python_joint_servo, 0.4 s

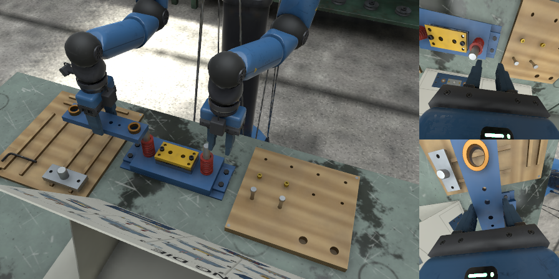R joints 7 15 97 0 -112 -89, 515 -271 140, 0 0 -100, -99 14 0, 56. L joints -22 19 91 -1 -106 14, 530 40 142, 8 -1 -100, 13 99 0, 33. Torso joints 825. Base. Camera 1111 138 842, -64 -14 -75, -22 98 1
right.servo_j([0.121, 0.261, 1.700, -0.005, -1.958, -1.556])
right.gripper.move(0.056)
left.servo_j([-0.378, 0.335, 1.593, -0.015, -1.852, 0.239])
left.gripper.move(0.033)
torso.move(0.825)
base.move(0.000, 0.000, 0.000)

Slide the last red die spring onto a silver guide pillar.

right.servo_j([-0.112, 0.238, 1.745, -0.003, -1.976, -1.325])
right.gripper.move(0.046)
left.servo_j([-0.211, 0.369, 1.389, 0.006, -1.737, 0.071])
